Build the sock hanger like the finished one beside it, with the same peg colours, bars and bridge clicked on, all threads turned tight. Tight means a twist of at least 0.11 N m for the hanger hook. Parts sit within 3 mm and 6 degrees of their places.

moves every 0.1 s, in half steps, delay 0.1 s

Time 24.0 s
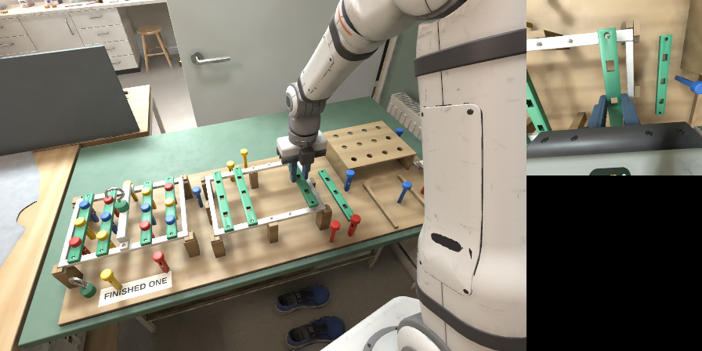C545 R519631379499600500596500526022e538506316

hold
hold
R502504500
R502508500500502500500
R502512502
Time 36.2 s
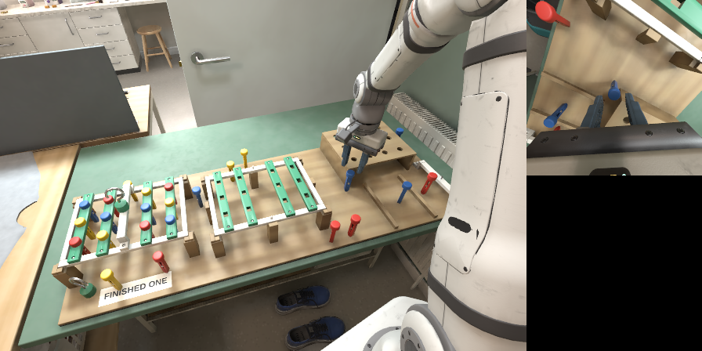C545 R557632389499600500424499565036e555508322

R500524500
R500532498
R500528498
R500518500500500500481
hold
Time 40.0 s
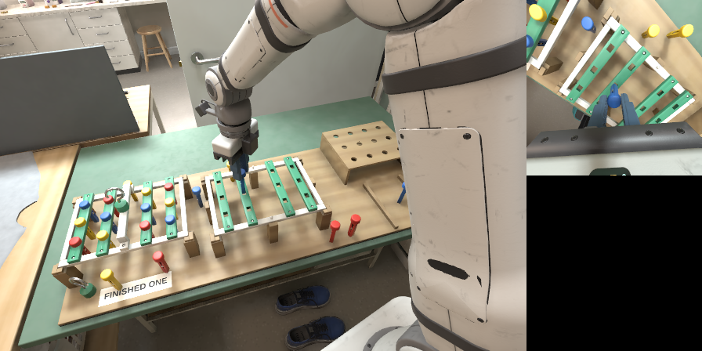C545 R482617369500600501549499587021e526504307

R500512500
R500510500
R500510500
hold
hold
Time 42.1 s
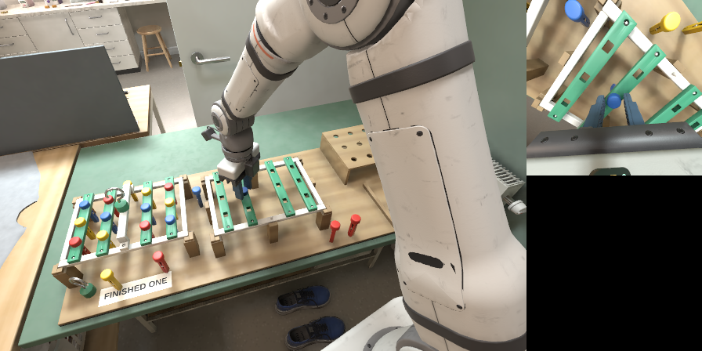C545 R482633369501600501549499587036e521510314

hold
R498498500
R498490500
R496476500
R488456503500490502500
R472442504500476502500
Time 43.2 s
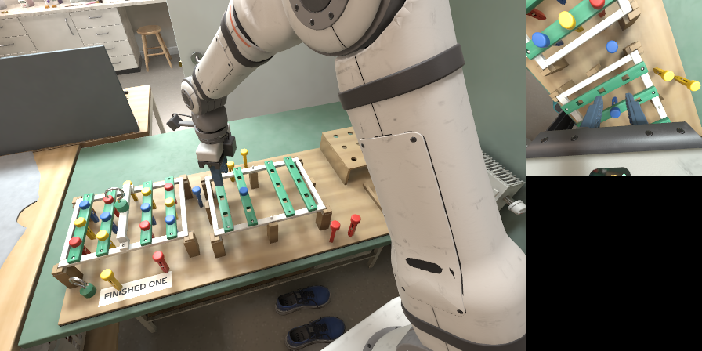C545 R463622373500600501501499600036e512514315

R421550516500440500500
R453546510500462500500
R476530504500480502500
R492514501
hold
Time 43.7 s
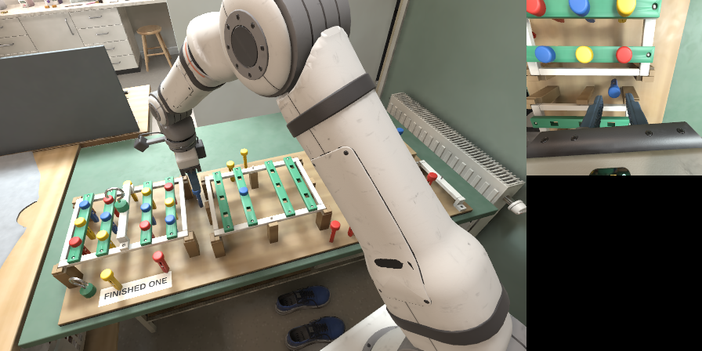C545 R449631376500600500463500593036e504523320

R500500500500500500500
hold
hold
R500506500
R500512500
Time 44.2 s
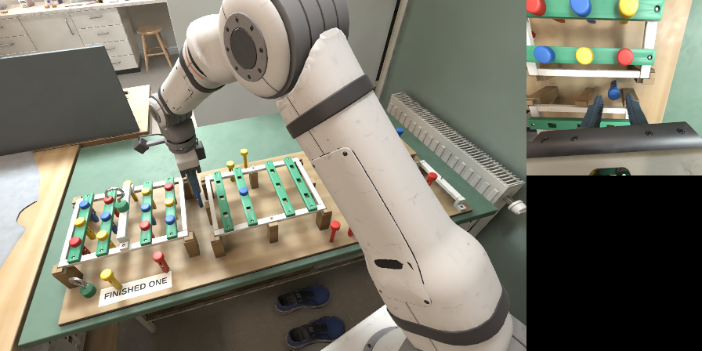C545 R449632376500600500463500593036e503523320

R500524500
R502530500
R502528498
R500516500500500500480
R500506500
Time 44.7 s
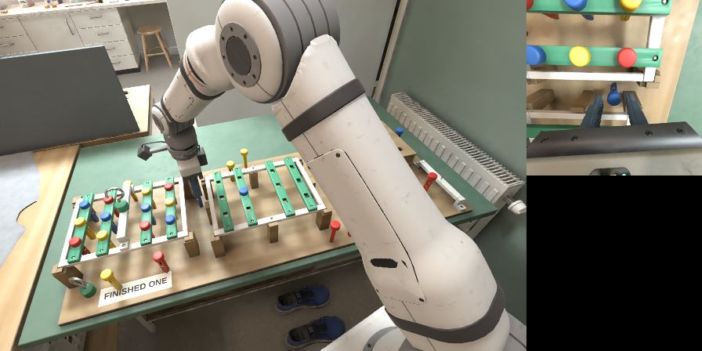C545 R449638376500600500463500593036e502525321

R500502500
hold
hold
hold
hold
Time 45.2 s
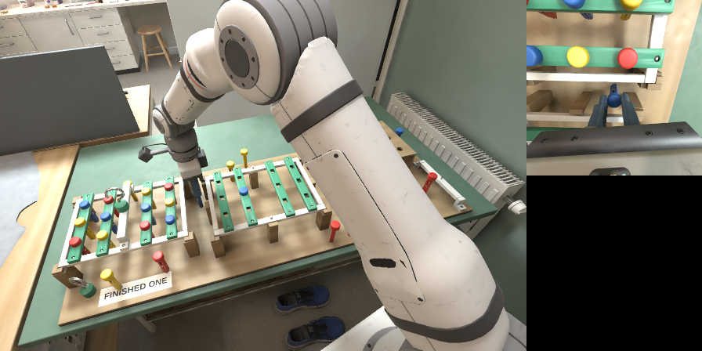C545 R449638376500600500463500593021e502525321

hold
R500488500
R500470500
R500436500
R506410500500504500500
R522396502500514500500
R541402507502526500500
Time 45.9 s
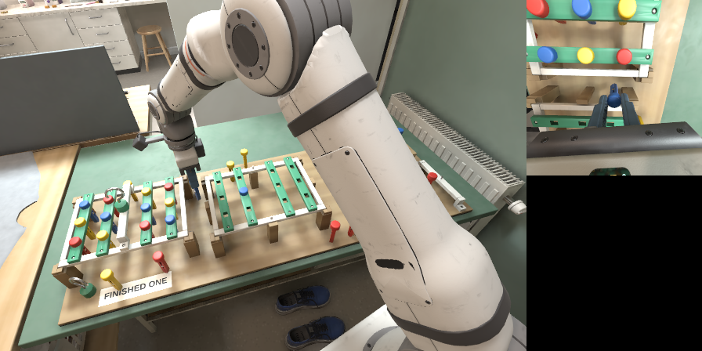C545 R450624376499600500464499593021e507518317

R561434511502540498500
R571468512500546496500
R557496509500538496500
R535506507500524498500
R514508501
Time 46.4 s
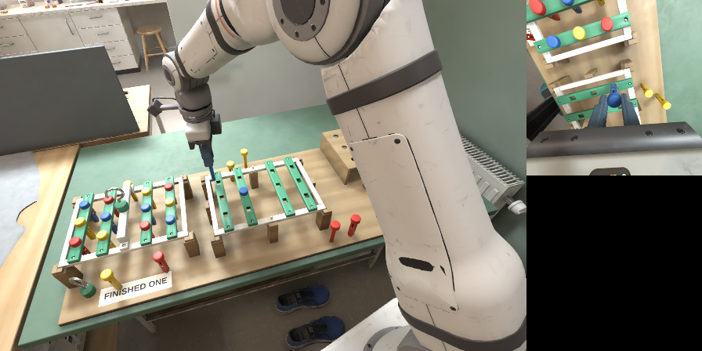C545 R464613379501600501495499600021e515512314

hold
hold
hold
hold
R500504502502500502500
R500508502
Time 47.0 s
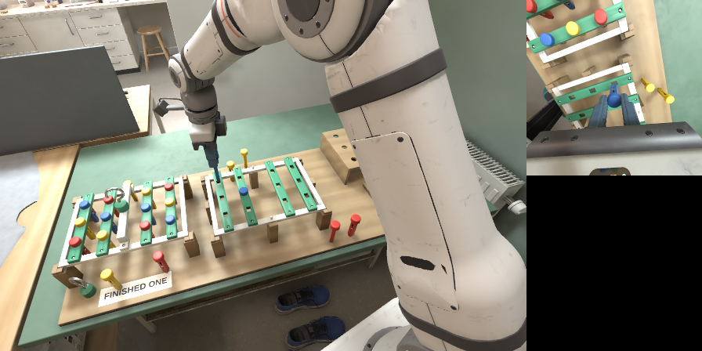C545 R465614379501600501498499600021e516512314

R500510500
R500512500500500502500
R500512500
R500512500
R500512498
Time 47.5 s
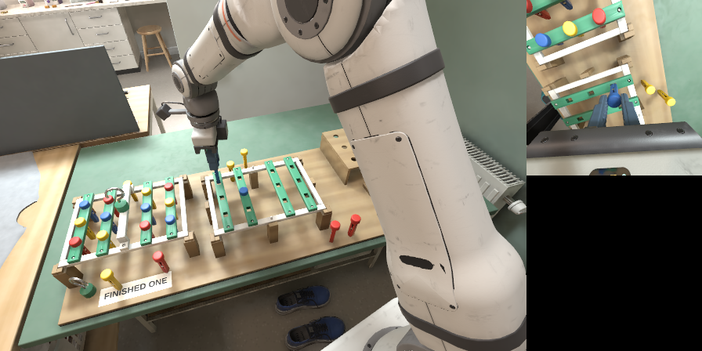C545 R465617379500600502498498600021e515513315

R500512498
R500512500
hold
hold
R500502500
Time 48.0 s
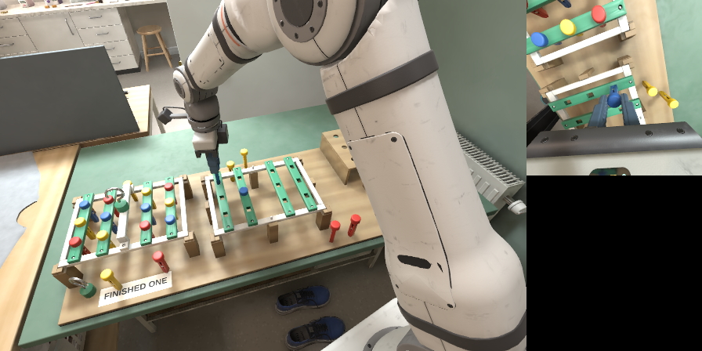C545 R464619379500600501498499600021e515513316

hold
hold
R500522500
R500542500
R500560502
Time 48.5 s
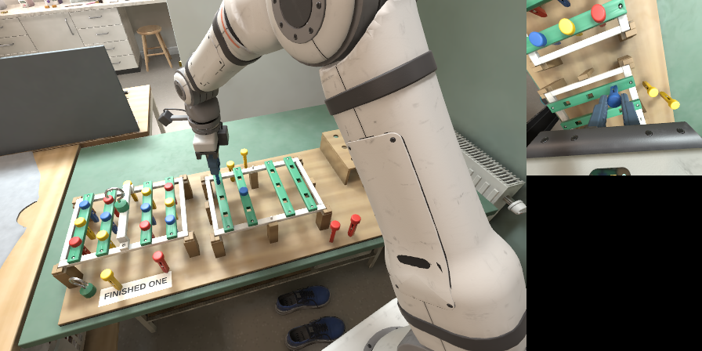C545 R465623379500600502498498600021e514514317

R500564500
R500554500
R500538500
R500520500
hold
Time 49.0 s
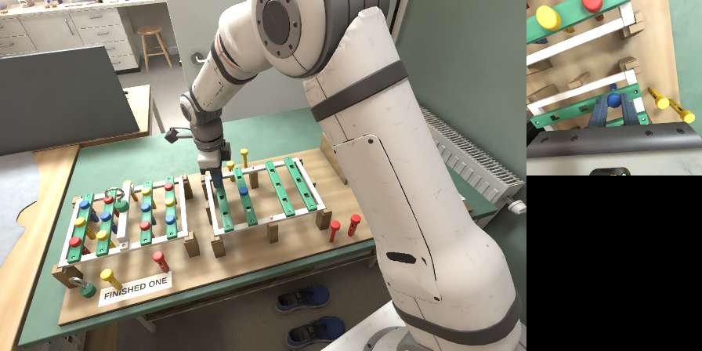C545 R464633379500600502498498600021e511518320

hold
R500506500
R500500500500500498515
hold
R500500500500500500500
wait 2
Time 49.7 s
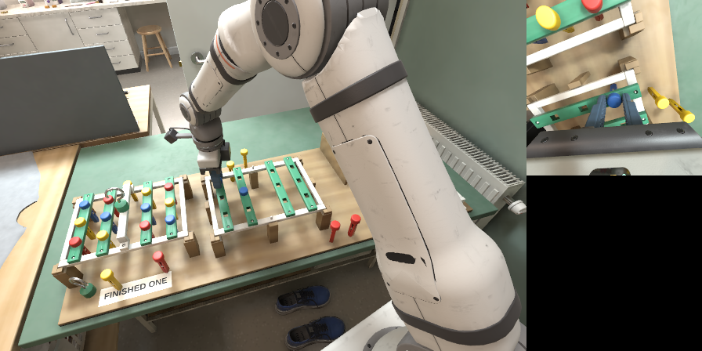C545 R464633379500600502498498600035e511518320

hold
R500496500
R502486502500506500500
R503474508500514500500
R506464522500536500500
R509464535500558500500
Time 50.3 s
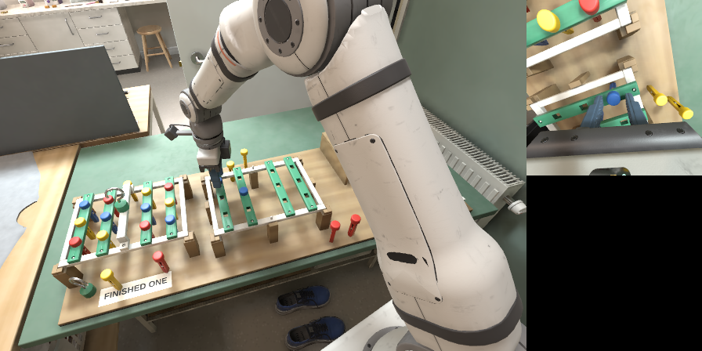C545 R465629380500600502504498600036e512517320

R512476549500582500500
R515492557498596500500
R515504561498604502500
R515512561500604502500
R514522553500594500500
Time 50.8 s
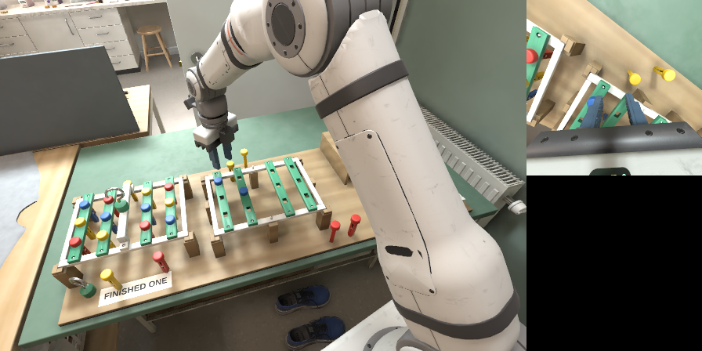C545 R468626393500600500573500569036e514522327

R511530543500576500500
R508528529500550500500
R503518516502526500500
R500506506502510500500
R500502500
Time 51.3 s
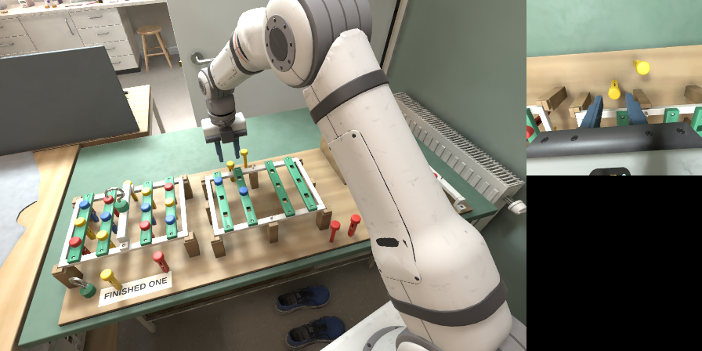C545 R470631402500600500596500527036e513527332

hold
hold
R500498500500496500500
R500500500500490500500
R500500500500472500500
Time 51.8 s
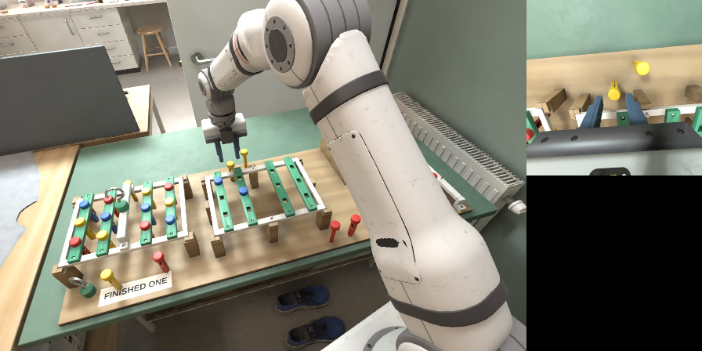C545 R470631402500600501596500529036e513527332

R502500498500454500500
R500500498500432500500
R500500500500416502500
R500502500500406500500
R502506500500408500500
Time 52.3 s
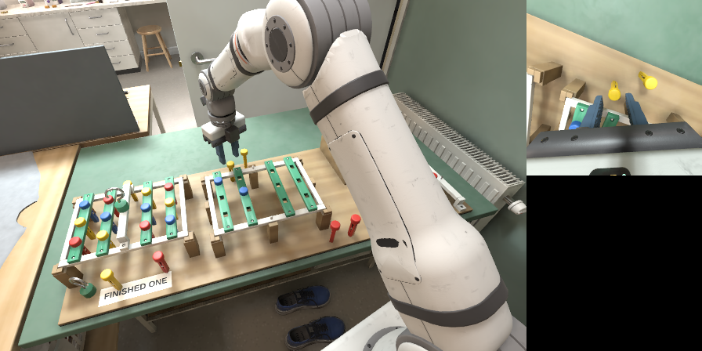C545 R470632402499600501563500578036e513527332

R502518498500420500500
R502530498500438500500
R500530500500460500500
R498522500500478500480
R500510500
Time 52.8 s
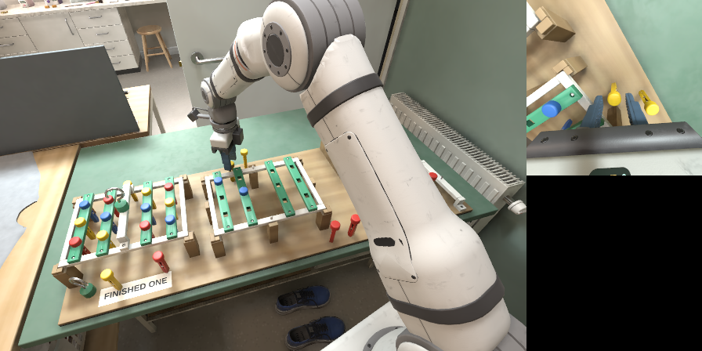C545 R470637402499600500519500598036e512530334

hold
hold
hold
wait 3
R500486500
R500468500
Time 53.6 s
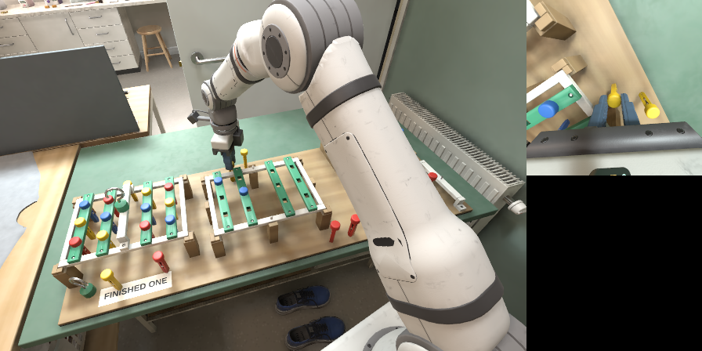C545 R470638401500600500519500598021e512530334

R504432498500504500500
R512404495500512500500
R529392488500534500500
R549402480500556500500
R568434472500580500500
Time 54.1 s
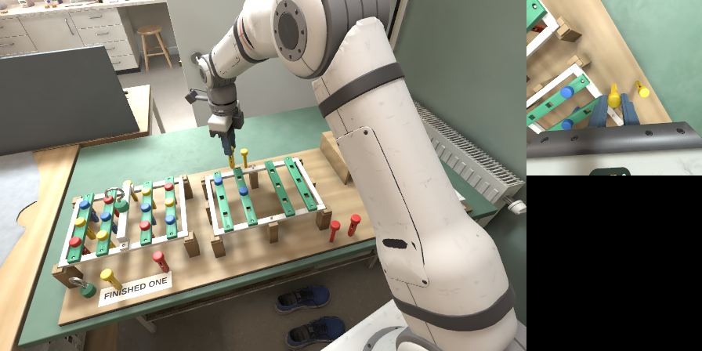C545 R474618400499600501534499594021e519518326

R580468466498594500500
R585492463498602500500
R583500465500602500500
R576504470500592498500
R562508475500574498500
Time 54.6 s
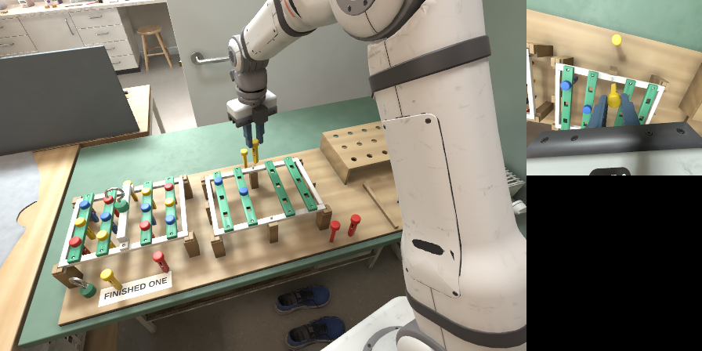C545 R494612392499600501592500539021e530508317

R539510485500548500500
R519508490500526500500
R508504495
hold
R500500500500500500500
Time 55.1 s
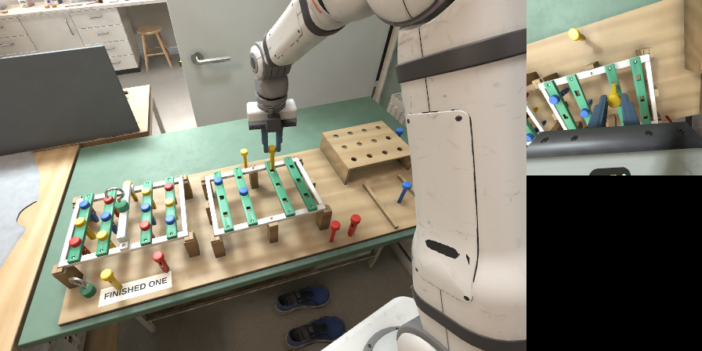C545 R501614389500600501600500509021e533507315

hold
hold
R500502500
R500504502498504500500
R500508502
R500512502
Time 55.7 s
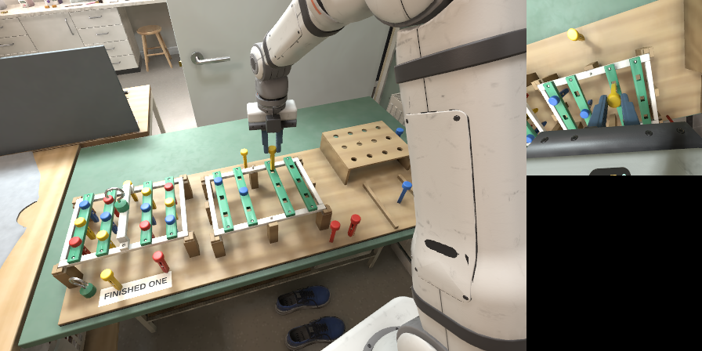C545 R501615389500600500600500507021e533507316

R500512500
R502512498
R500512500
R500512500
R500510500
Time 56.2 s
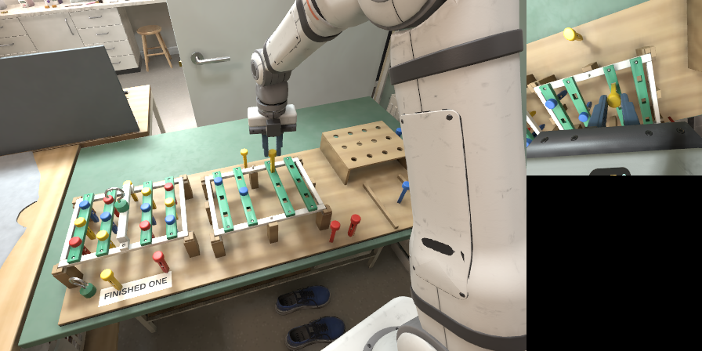C545 R501618389500600500600500507021e532508317

R500510498
hold
R500506500
hold
hold
R502522500
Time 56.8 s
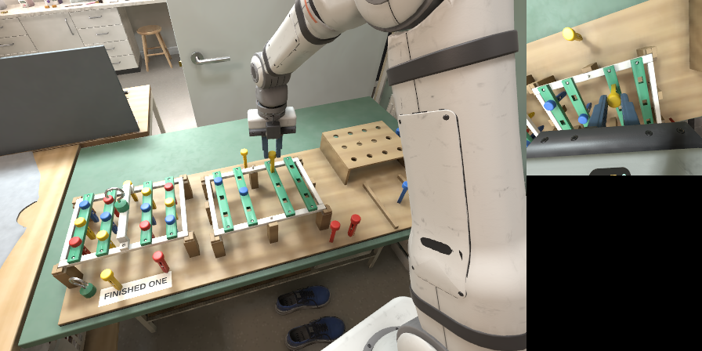C545 R501619389500600500600500507021e532508318

R502544500
R500562500
R500566500
R500556500
R500540500
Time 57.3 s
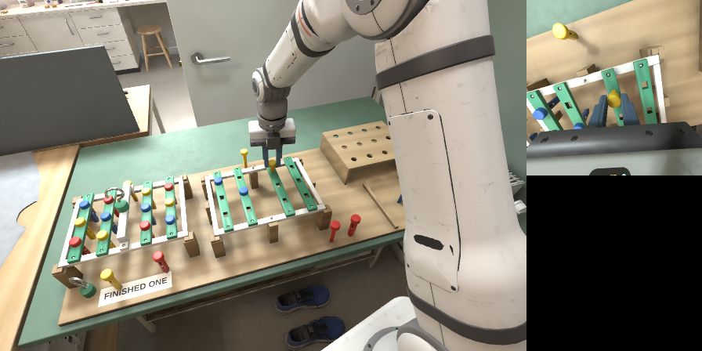C545 R501630389500600500600500507021e530513323

R502522500
hold
hold
R502506500
R500500500500500498515
hold
